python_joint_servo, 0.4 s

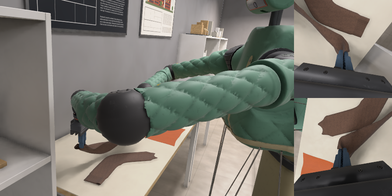R joints 62 53 -84 130 64 -86 148, 559 -174 124, 6 2 -100, 95 31 6, 3. L joints 81 32 -98 96 -98 74 -124, 791 59 126, 1 -6 -100, 16 99 -6, 4. Torso joints 781. Base. Camera 494 932 618, 3 -96 -28, -99 -6 8
right.servo_j([1.088, 0.925, -1.469, 2.264, 1.109, -1.500, 2.592])
right.gripper.move(0.003)
left.servo_j([1.416, 0.561, -1.717, 1.668, -1.713, 1.296, -2.169])
left.gripper.move(0.004)
torso.move(0.781)
base.move(0.000, 0.000, 0.000)

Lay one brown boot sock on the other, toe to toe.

right.servo_j([1.011, 0.885, -1.513, 2.294, 0.997, -1.490, 2.655])
right.gripper.move(0.004)
left.servo_j([1.366, 0.632, -1.749, 1.755, -1.769, 1.260, -2.123])
